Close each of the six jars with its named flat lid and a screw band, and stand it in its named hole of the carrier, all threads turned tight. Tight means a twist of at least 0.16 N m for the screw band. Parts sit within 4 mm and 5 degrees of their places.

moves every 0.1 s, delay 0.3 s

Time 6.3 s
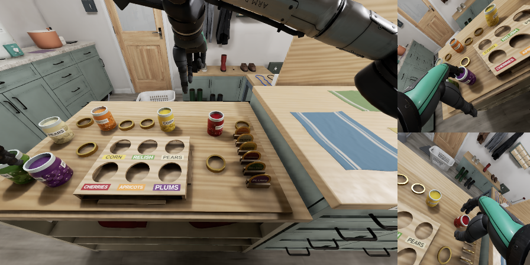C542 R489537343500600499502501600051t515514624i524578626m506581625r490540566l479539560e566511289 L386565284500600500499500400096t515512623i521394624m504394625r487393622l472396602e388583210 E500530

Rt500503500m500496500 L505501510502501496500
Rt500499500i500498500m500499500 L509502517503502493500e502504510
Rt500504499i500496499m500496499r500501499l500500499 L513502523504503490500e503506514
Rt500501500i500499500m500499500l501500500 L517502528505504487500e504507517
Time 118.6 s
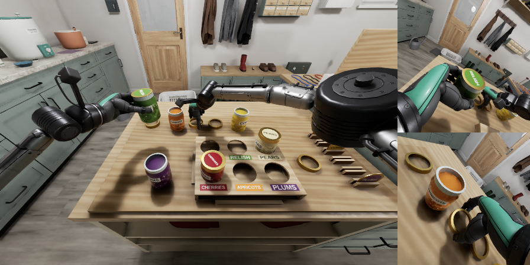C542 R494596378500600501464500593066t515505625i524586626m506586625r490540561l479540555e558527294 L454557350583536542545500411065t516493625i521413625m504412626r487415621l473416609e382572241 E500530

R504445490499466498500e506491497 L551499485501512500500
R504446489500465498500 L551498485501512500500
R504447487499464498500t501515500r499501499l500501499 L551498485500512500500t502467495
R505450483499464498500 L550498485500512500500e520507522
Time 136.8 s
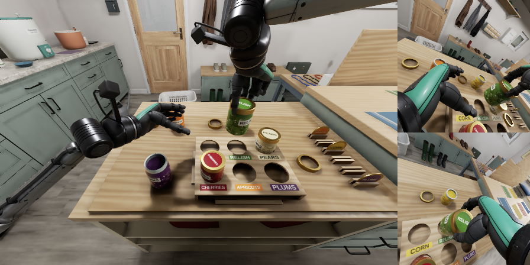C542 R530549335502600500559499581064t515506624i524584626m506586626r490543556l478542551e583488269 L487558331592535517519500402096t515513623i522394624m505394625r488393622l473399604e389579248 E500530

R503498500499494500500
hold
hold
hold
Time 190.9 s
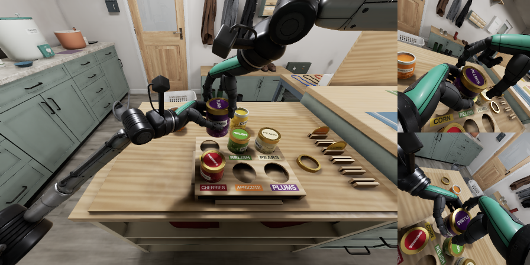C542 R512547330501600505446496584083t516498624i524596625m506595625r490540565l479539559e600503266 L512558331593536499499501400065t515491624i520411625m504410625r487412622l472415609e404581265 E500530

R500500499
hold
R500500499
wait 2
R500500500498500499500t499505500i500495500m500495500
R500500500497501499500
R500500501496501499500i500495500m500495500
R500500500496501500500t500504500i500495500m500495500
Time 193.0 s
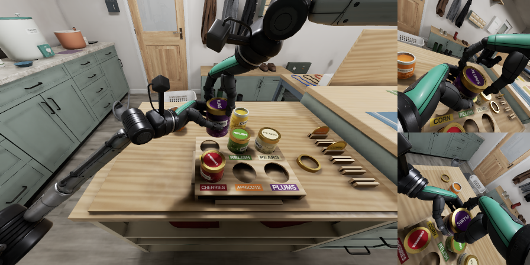C542 R512548330501600499451502587066t514507624i524587625m506588625r490540562l479539556e598501267 L512558331593536499499501400065t514491624i520411625m504410625r487412622l472415609e404581265 E500530

R499500499501532500500t502514500r500501497l500501498
R499499499500532500500
R499500499500526499500
R500500499500518499500r499501498l500501498e482488502
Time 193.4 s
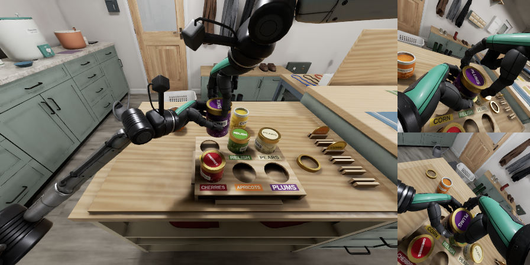C542 R512548331501600499481501598066t514507624i524587625m506588625r490540559l479540554e594496268 L512558331593536499499501400065t514491624i520411625m504410625r487412622l472415609e403581265 E500530

R500499499500510500500
R500499499
Rt504514499r500502499
hold
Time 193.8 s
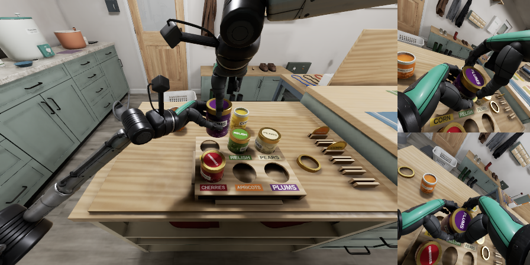C542 R512548331502600499514500599066t514507625i524587625m506588625r490541557l479541552e586491269 L512558331593536499499501400065t514491624i520411625m504410625r487412622l472415609e404581265 E500530

Rt505517499i499490500m499490499
R500499499500505500500t505519499m499489499
R500499499500511500500i498489500
R500499499499517499500
R500500499499520499500t506519499
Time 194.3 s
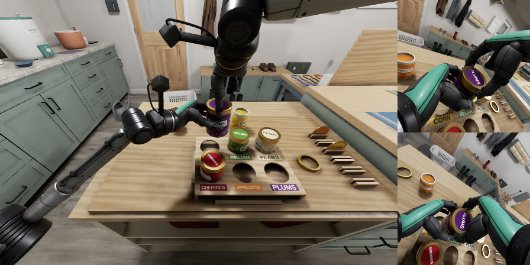C542 R512548331502600499515500599066t514507624i524587625m506588625r490543556l478541551e585490269 L512558331593536499499501400065t514491624i520411625m504410625r487412622l472415609e403581265 E500530

R499500499500519500500
R499499499500516500500t509519499
R500499500500510500500
Rt513519499 Lt506468495m500510499
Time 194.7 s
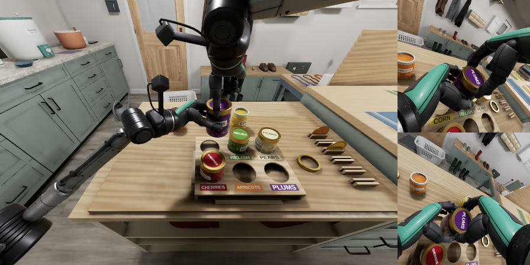C542 R512548331502600499535500594065t511507624i525587625m506587625r490543556l478541551e579488271 L512558331593536499498501400065t514491624i521411625m504410626r487411622l472415609e403581265 E500530

hold
Rt514520499
hold
Rt515520499 B500493500
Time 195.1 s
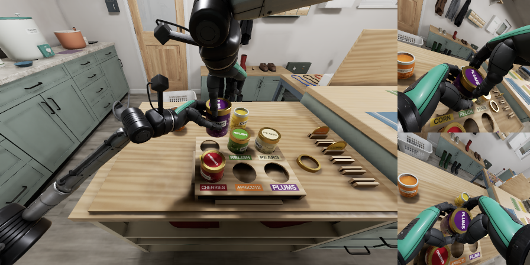C542 R512548331502600499547500588065t510507624i525587625m506587625r490543556l478541551e576487272 L512558331593536498498501400065t513491624i521411625m504410626r487411622l472415609e403580265 E500530

R500499499 B500482500
B500468501
Lt507468495 B500456501
B500447500
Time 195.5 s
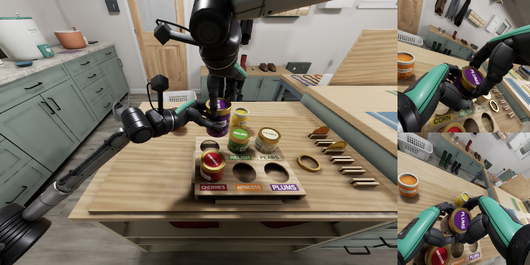C542 R512548331502600499547500588065t511507624i525587625m506587625r490543556l478541551e577487272 L512558331593535498497500400065t513490624i521411625m504409626r487411622l472415609e404580265 E500530

B500442500
Rt513520498i496489499m499491499 B500441500
B500443501
B500448501
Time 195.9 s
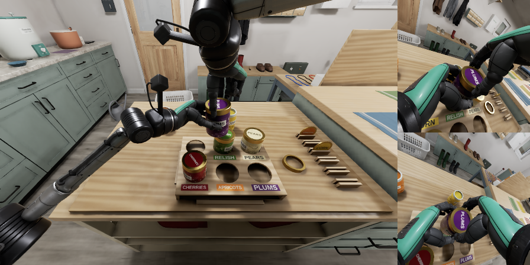C542 R512548331502600499547500588065t513507624i525587626m506587625r490543556l478541551e576487272 L512558331593536498497501400065t514491624i521411625m504410626r487411622l472415609e403580265 E500530

B500456501
B500466500
B500479500
hold
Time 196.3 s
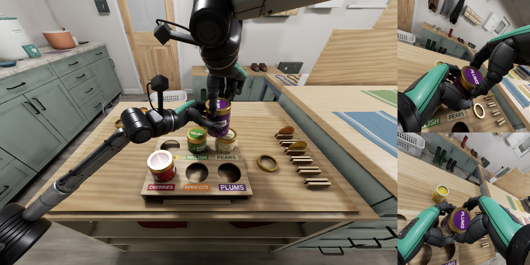C542 R512548331502600499547500588065t514507624i524587625m506587625r490543556l478541551e575487272 L512558331593536498497501400065t514491624i521411625m504410626r487411622l472415609e402580265 E500530

Lt507468494
hold
hold
hold
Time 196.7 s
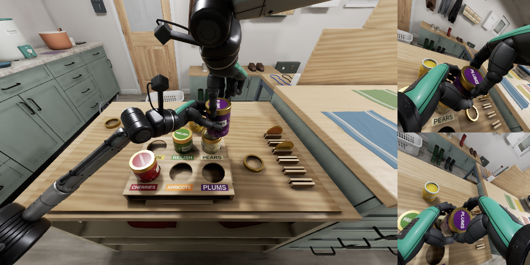C542 R512548331502600499547500588065t514507624i524587625m506587625r490543556l478541551e575487272 L512558331593536498497501400065t514491624i521411625m504410626r487411622l472415609e402580265 E500530

hold
hold
hold
hold
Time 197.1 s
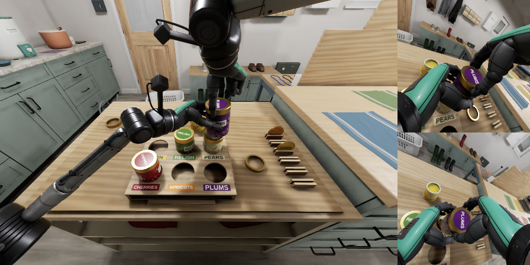C542 R512548331502600499547500588065t514507624i524587625m506587625r490543556l478541551e576487272 L512558331593536498497501400065t514490624i521411625m504410626r487411622l472415609e403580265 E500530

hold
R501499499500500500500 L500499499500500500500t506471496i499516500m500509499r500503500
Rt512529496i497484499m499486498 Lt503487499i500507500m500504499r500501500
Rt511533495i497482499m499485498 L499499500t500501500i501500500m500499500r500499500
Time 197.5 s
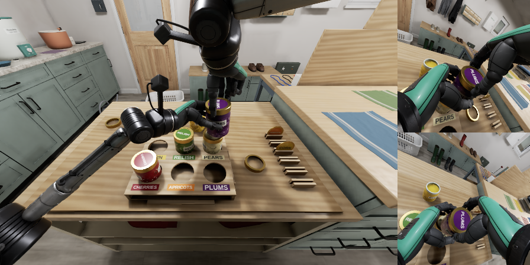C542 R512548331502600499547500588065t514507624i524587625m506587625r490543556l478541551e576487272 L512558331593536498497501400065t515490624i521410625m504410626r487411622l472415609e403580265 E500530

Rt510535494i498480498m500484497 L497499500t500501500i500499500r500499500l500499500
R500499500t505535494 L491499500t500502500i500498500m500499500r500499500l500498500
Rt498535494m501488497 L484500499t500502500i500498500m500498500r500499500l500497500
R500498500t495535494m501488498 L474501499t500504500i500497500m500496500r500497500
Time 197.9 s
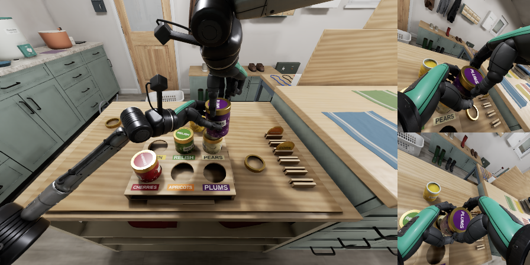C542 R512548331502600499545500589064t519507624i523587625m505585625r490543556l478541551e576487272 L512558331593535497496501400067t515491624i521410625m504408626r487410622l472415609e403580265 E500530

R499498498t494535494 L466500500t500512500i500492500m500491500r500491500l501493498
R499498493501501500500 L461500500t501515500i500488499m500488500r501486500l500488495
R499499485501502500500t495535494 L463499500t501516498i500490499l500487495
R499500474500504501500 L475499499500497500500t501509498r501493500l499489495
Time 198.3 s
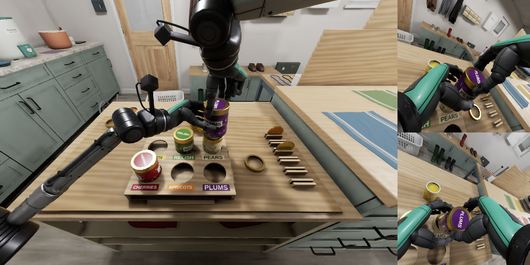C542 R512548331502600499547500589063t524507624i522587625m504584625r490543556l478541551e576487272 L506558331593536498497501400072t514494624i521407625m504406626r487408622l472412609e398578262 E500530

R498500466500505502500 L487499499500494500500
R498500461500506501500e502491490 L493500499500491499500
R498501462500505501500e500490489 L493500500500489499500
R498500470500504501500t499534494i499481499m501485497 L494500499500489499500e501506493
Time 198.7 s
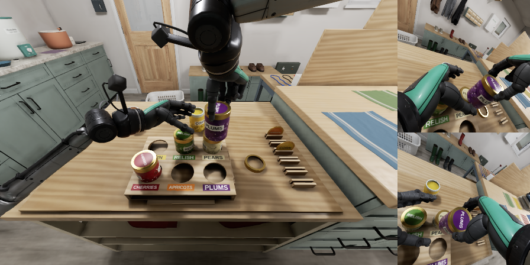C542 R512549325502600499549500587064t518507625i523587625m505585626r490543556l478541551e577486271 L492558331593536499499501400096t515511623i521394624m504394626r488394622l472399604e388573254 E500530

R498500479500503501500 L495499499500492499500e501504495
R499499489 L498499500500496500500
R500499496
hold
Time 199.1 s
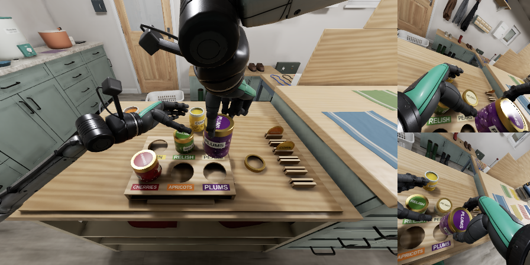C542 R511550311500600500555500583064t516507625i523587625m505585626r490543556l478541551e578483267 L489558332593535513513501401096t515512623i521394624m504394626r488393622l472396603e387575250 E500530

hold
hold
hold
R500497500
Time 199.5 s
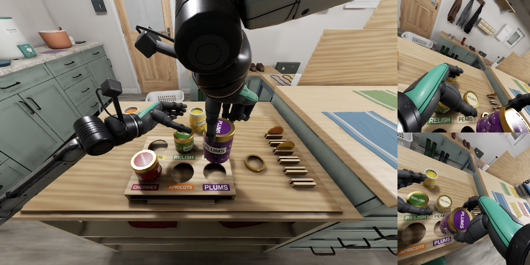C542 R511550308500600500557500582064t515507624i523587626m505586626r490543556l478541551e577483266 L488558332592535516517500401096t515512623i521394624m504394626r488393622l472396603e387576250 E500530

hold
hold
hold
hold
hold
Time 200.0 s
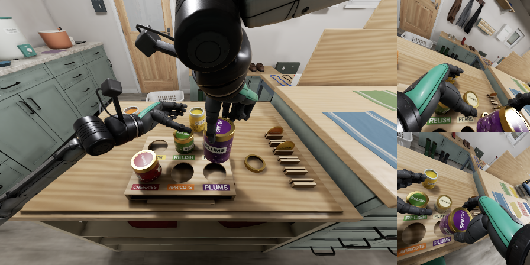C542 R511550308500600500557500582064t515507624i523587626m505586626r490543556l478541551e577483266 L488558332592535516517500401096t515512623i521394624m504394626r488393622l472396603e387576250 E500530

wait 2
R500505499
R501514498
R502526497500500501500
R502534498
R502537498
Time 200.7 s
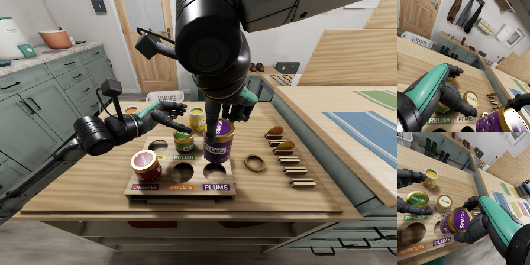C542 R511551308500600500556500583064t515507624i523587626m505586626r490543556l478541551e577483267 L488557332592535516517501401096t515512623i521394624m504394626r488393622l472396603e387576250 E500530

R501534499e494507510
R500526499e494505508
R500520499e495504507
R500518500e495505507
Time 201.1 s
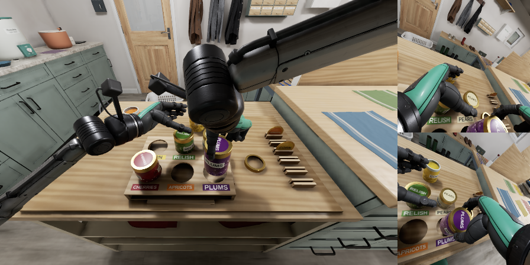C542 R511566307499600500556501583064t515507624i523587626m505586626r490543556l478541551e577487271 L488558332592535516517500401096t515512623i521394624m504394626r488393622l472396603e387576250 E500530

R500518500 L500500499
R500517500
R500514500
R500508499
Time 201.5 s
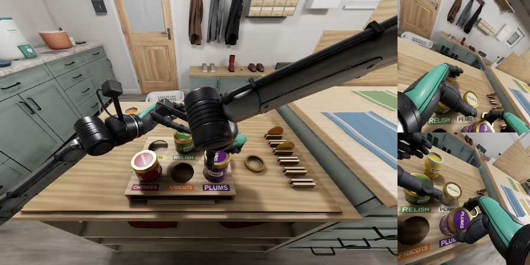C542 R511575307499600500556501583064t514507624i523587626m505586626r490543556l478541551e574489275 L488558332592535516517501401096t515512623i521394624m504394626r488393622l472396603e387576250 E500530

hold
hold
hold
hold
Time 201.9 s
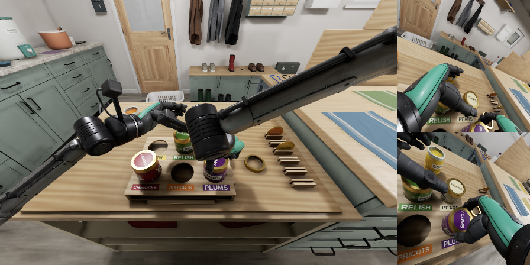C542 R511580307498600500556501583064t514507624i523587626m505586625r490543556l478541551e572491277 L488558332592535516517501401096t515512623i521394624m504394626r488393622l472396603e387576250 E500530

hold
R501501499500501500500t500524497i499486499m501488498
Rt500507500i500496500m500497500
R500501499500501500500t500499500i500501500m500501500
R500500499t500499500i500502500m500501500
R500495498t500498500i500502500m500502500
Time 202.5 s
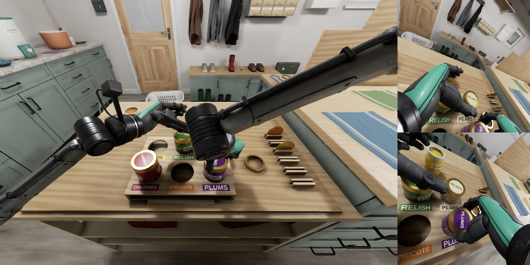C542 R511580307498600500557501582065t514507624i524587626m506586625r490543556l478541551e573491277 L488558332592535516517500401096t515512623i521394624m504394626r488393622l472396603e387576250 E500530

R500488499t500498500i500502500m500502500
R500478499t501493500i499506500m500506500r500499502l500499501
R500473499t501492500i499509500m500508500r500498504l500499503e507490489
R501476500500499500500t501494500i500506500m501505500r500499503e506490489
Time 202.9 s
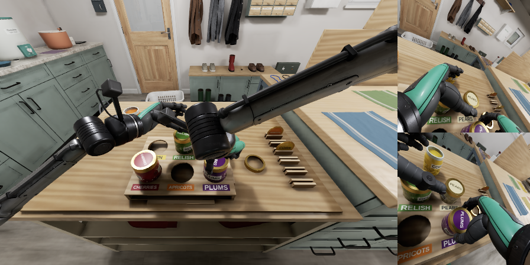C542 R511579307498600500557501582070t514505624i524590625m505589626r490543556l478541551e573491277 L488558332592535516517500401096t515512623i521394624m504394626r488393622l472396603e387576250 E500530

R500482500t501498500i500501500r500499506l501499505
R500490500i500497500r500499505
Rt500501500r500500504l500500503
Rt500501500r500500502l500500502
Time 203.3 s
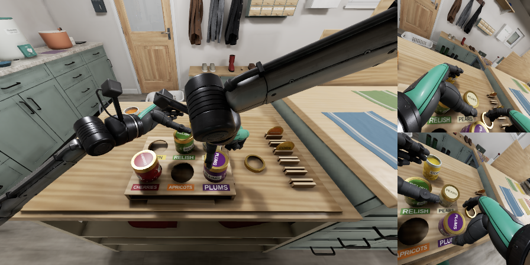C542 R512570307498600500557501582085t515497624i523598626m506596626r490542559l478540554e575488273 L488558332593535516517501401096t515512623i521394624m504394626r488393622l472396603e387576250 E500530

Rr500500502l500500502
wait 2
R500501500r500499501
hold
Rr500500501
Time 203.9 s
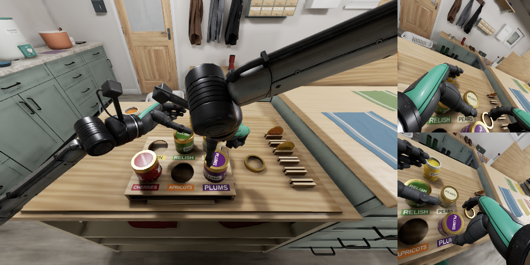C542 R511568307498600500557501582082t515498624i523595626m506595626r490541565l478540559e576487272 L488558332592535516517501401096t515512623i521394624m504394626r488393622l472396603e387576250 E500530

hold
hold
hold
R500500500
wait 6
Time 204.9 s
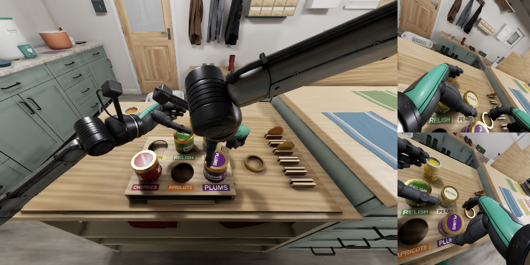C542 R511568307498600500557501582082t515498624i523595626m506595626r490540566l478540559e576487272 L488558332592535516517501401096t515512623i521394624m504394626r488393622l472396603e387576250 E500530

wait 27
R506500503500499500500t500503500i500499500m500498500 L494501502500497500500
R513499507500497500500t500508500i500493500m500493500 L487501504500495500500
R523499513500495500500t500512500i500489500m500489500 L477503507500491499500
R531499517500493499500t500512500i500489500m500488500 L469504511500488500500
R540499523500490499500t500512500i500489500m500488500 L460505514499484500500
R547498527500489499500t500511500i500489500m500488500e551526480 L453505516500481500500
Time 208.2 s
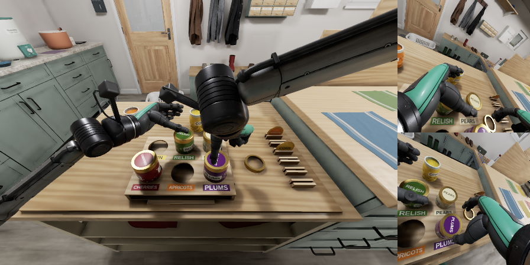C542 R515568309498600500554501584073t515503624i523591626m506591626r490540566l478540559e579488271 L484558333592534520521500402096t515512623i521394624m504394626r488393622l472396603e387576248 E500530

R552498530501488499500t500510500i500488500m500487500e552534477 L449507518500479500500
R554499530501488499500t500509500i500488500m500487500e549540475 L447507519500479500500
R553499530501488499500t500509500i500494500m500494500e540537474 L447507519500479500500
R553500530500488499500t500503500i500494500m500495500e531531474 L447508519500478500500
